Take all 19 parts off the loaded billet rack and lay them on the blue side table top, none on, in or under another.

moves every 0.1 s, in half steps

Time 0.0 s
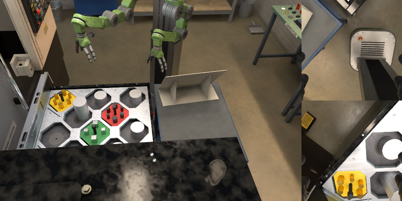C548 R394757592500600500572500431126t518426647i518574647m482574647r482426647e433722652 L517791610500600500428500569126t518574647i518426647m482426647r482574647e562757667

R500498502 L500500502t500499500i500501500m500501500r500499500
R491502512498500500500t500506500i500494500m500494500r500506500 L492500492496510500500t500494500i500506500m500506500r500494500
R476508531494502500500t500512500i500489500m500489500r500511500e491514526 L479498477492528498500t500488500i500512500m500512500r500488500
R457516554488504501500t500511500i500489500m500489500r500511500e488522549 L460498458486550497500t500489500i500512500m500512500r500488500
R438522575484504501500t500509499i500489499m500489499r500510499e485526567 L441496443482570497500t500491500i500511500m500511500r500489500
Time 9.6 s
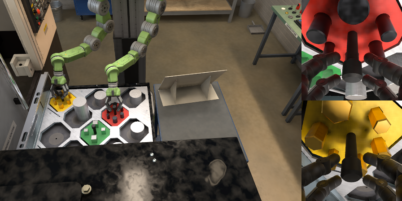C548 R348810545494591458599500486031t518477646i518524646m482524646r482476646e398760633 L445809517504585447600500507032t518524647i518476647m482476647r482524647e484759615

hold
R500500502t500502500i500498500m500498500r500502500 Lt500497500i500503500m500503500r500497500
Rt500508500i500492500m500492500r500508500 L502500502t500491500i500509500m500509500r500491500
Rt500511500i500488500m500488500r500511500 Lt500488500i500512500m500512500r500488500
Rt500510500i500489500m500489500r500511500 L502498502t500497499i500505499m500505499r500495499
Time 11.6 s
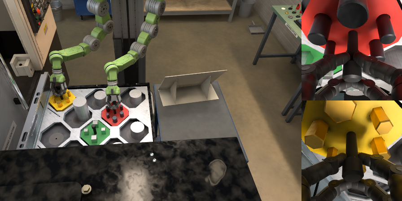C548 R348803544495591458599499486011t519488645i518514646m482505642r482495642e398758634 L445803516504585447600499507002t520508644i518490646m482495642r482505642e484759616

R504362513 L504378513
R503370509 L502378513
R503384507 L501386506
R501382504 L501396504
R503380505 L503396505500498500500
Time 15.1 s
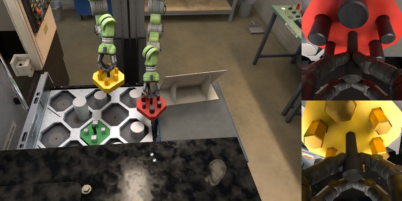C548 R442727519493590458599500485011t519488646i518514647m482505642r482495642e430719605 L505762501503585447600500506002t520508644i518490646m482495642r482505642e509748603

B498507497
B497513495
B496518493
B494524491
B493529489
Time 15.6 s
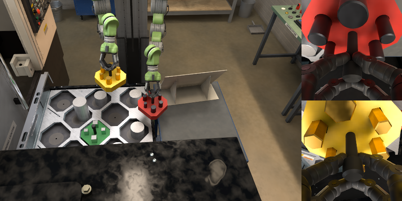C548 R445727521493590458598500483011t519488646i518514647m482505642r482495642e436719608 L508762503502585447600499503002t521508644i518490646m482495642r482505642e515748604

B492534487
B491538485
B490543483
B490547481
B489551480
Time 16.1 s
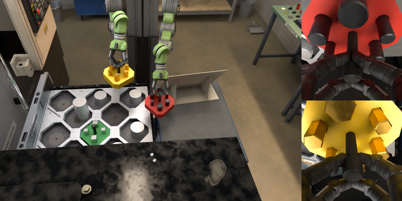C548 R457727529490590458597500477011t519488646i518514647m482505642r482495642e452719615 L519762506499585447600499498002t520508644i518490646m482495642r482505642e531748607

B488554479
B487558477
B486561476
B485563475
B485565475
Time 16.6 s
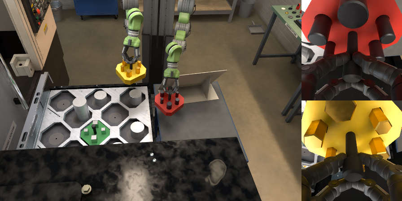C548 R475727538486590459595500469011t519488646i518514647m482505642r482495642e478719625 L535762510495585447599500489002t520508644i518490646m482495642r482505642e555748610

B485567474
B485568473
B485569472
B485570472
B485569473
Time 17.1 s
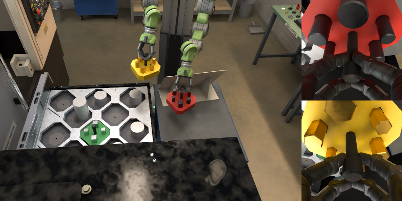C548 R497727547482590461591500459011t519488646i518514647m482505642r482495642e509719633 L554762513489585448598499479002t520508644i518490646m482495642r482505642e584748610

B485568474
B485567474
B485567473
B486564474
B486562475
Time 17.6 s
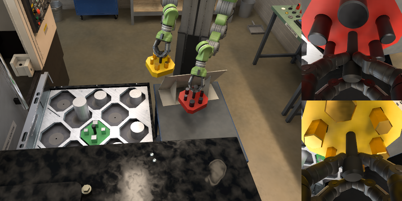C548 R520726554479590463587500451011t519488646i518514647m482505642r482495642e539719638 L573762515484585449595500470002t520508644i518490646m482495642r482505642e612748608

B486560477
B487557478
B488553479
B489549480
B490545482
